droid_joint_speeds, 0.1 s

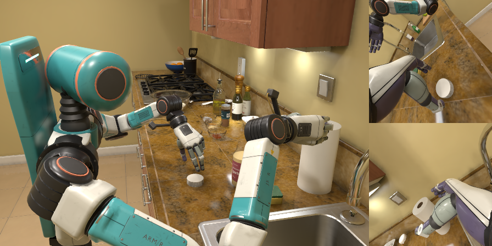R joints 64 28 -36 106 33 -58 109, 660 -24 296, 43 88 -21, 90 -44 -1, 93, tips 15 -10 122, 21 103 119, 4 105 123, -13 105 119, -28 102 98. L joints 24 64 -7 135 87 -75 -24, 389 201 81, 20 0 -98, -32 95 -7, 87, tips 15 4 122, 23 -98 121, 6 -99 123, -9 -32 79, -18 -32 71. Torso joints 380. Camera 176 -769 587, 18 92 -34, 98 -19 -1

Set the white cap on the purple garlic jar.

[0.08, 0.17, -0.87, 0.14, -0.60, 0.48, 0.83, 0.00, 0.000, 0.000, 0.000, 0.000, 0.000, 0.000, 0.000, 0.000, 0.000, 0.000, 0.000, 0.000, 0.000, 0.000, 0.000, -0.07, 0.00, 0.01, 0.00, -0.03, 0.03, -0.02, 0.07, 0.000, 0.000, 0.000, 0.000, 0.000, 0.000, 0.000, 0.000, 0.000, 0.000, 0.000, 0.000, 0.000, 0.000, 0.000, 0.015]
